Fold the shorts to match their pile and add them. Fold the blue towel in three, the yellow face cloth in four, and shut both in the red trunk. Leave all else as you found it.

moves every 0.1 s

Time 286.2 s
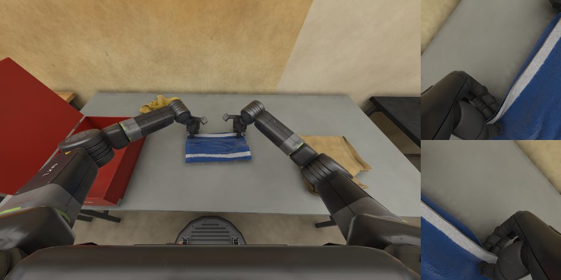C553 R535646371502598482487518597016t515524625i521556627m503555627r487547622l472550609e586600294 L478646370494598482465481408013t514476625i522446626m504450626r488452622l473450610e415583304 E500552

Rm501492499
Rt501513497i499491497m501495497 Lt502487498i499505498
R502504497t502529491i498483494m501492495 Lt503471492i498513494m501508496
Rt505542482i498476490m501488492 Lt505457483i497520490m501512493
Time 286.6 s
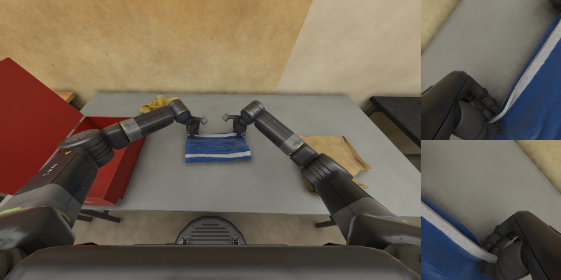C553 R535646371503598482487519597013t515525624i521555626m504553627r487547622l472550609e586600294 L478646370494598482465481408010t514476625i521449626m504451626r488453622l473451610e415583304 E500552

Rt505543480i498476489m501487492 Lt506455479i497522489m501513493
Rm500487493 Lt506457479m501513492
Rt504539481i498476489m499486493 Lt506457479i497522489
Ri497476488 Lt506457478i497523488
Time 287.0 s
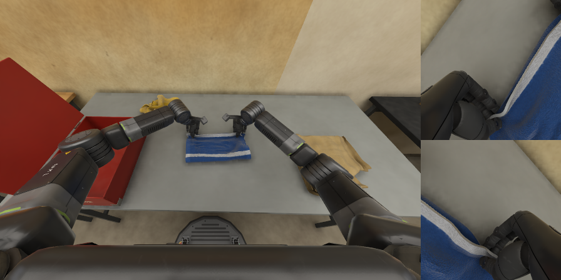C553 R535646371502598482487518597004t516533623i522552626m502551626r487547622l472550609e586600295 L478646370494598482465481408003t514470624i521451625m503452626r488453622l473451610e415583304 E500552

Rt504540480i497474488m503485493 Lt506456479m502513493
Rt504541479i497474487 Lt507456478
Rm503485492 Li497523487
Rt505543479i497474487 Li497524487
Rm502485492 Lt506456478
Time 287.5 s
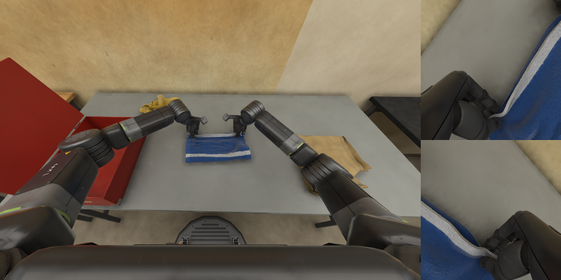C553 R535646371502598482487518597003t517532624i521551626m504550626r487547622l472550609e586600295 L478646370494598482465481408003t514470624i521451625m504452626r488453622l473451610e415583304 E500552

R502503497 L497502498
R502499496t504543478i496473486 L497498498
R502494496500500500500 L498493497501500500500
R502488495501500500500 L498488495502500500500
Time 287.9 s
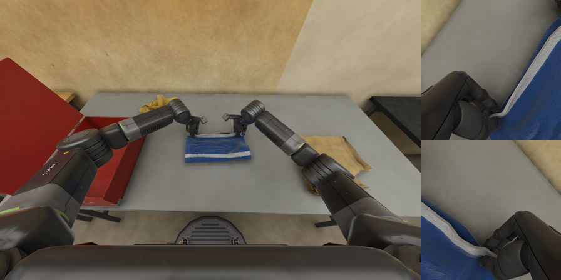C553 R535645370502598482487519597003t517533624i522552626m505551627r487547622l472550609e587600294 L478645369494598483465482408002t514469624i521451625m505451626r488453622l473451610e414583303 E500552

R502484494502500500500 L497483494
R502482494502501500500 L497482495502500500500e491491500
R501482495502500500500 L499482496502500499500e492491500
R501482496502500500500 L499483495
